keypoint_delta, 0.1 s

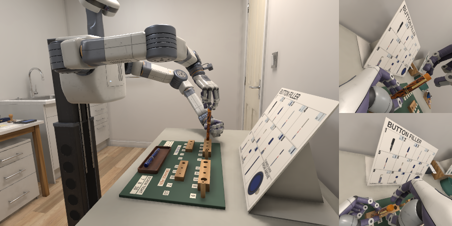R 169 133 836, -2 100 2, 56 3 -83, 25, tips 15 27 124, 23 66 125, 6 67 125, -10 41 65, -22 39 59. L 171 233 842, -58 -1 -81, -81 -8 58, 9, tips 15 -34 124, 23 -58 125, 6 -58 125, -10 -42 56, -22 -42 51. Base. Camera 1121, -1 18 98, 100 3 0

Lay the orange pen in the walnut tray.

R491486481502500496497500504t500500500i500500500m500500500r500499500l500500500 L500499500507502495493500505t502481493i499509497m500509496r500500501l500500500 B500500500
